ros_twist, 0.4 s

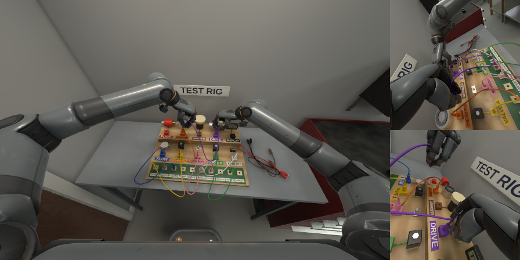R 609 -129 116, -4 22 -97, 64 76 15, 11, tips 17 33 122, 25 66 125, 6 55 121, -13 42 58. L 551 39 200, -6 8 -99, -26 96 10, 2, tips 17 -34 123, 24 -52 125, 6 -55 124, -14 -43 57. Base. Head 0 49. Camera 129 0 641, 66 0 -75, 0 -100 0

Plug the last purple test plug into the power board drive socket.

right_twist: {linear: {x: 0.013, y: -0.041, z: 0.147}, angular: {x: -0.03, y: 0.03, z: 0.00}}
right_gripper: {position: 0.026}
right_thumb: {thumb_x: 0.001, thumb_y: -0.001, thumb_z: 0.001}
right_index: {index_x: -0.002, index_y: -0.003, index_z: 0.000}
right_middle: {middle_x: 0.000, middle_y: 0.010, middle_z: 0.003}
right_ring: {ring_x: 0.001, ring_y: -0.001, ring_z: 0.012}
left_twist: {linear: {x: -0.080, y: -0.155, z: -0.003}, angular: {x: -0.33, y: -0.08, z: 0.06}}
left_gripper: {position: 0.000}
left_thumb: {thumb_x: 0.000, thumb_y: 0.000, thumb_z: 0.000}
left_index: {index_x: 0.000, index_y: 0.000, index_z: 0.000}
left_middle: {middle_x: 0.000, middle_y: 0.000, middle_z: 0.000}
left_ring: {ring_x: 0.000, ring_y: 0.000, ring_z: 0.000}
cmd_vel: {linear: {x: 0.000, y: 0.000}, angular: {z: 0.000}}
head: {pan: 0.00, tilt: 0.00}
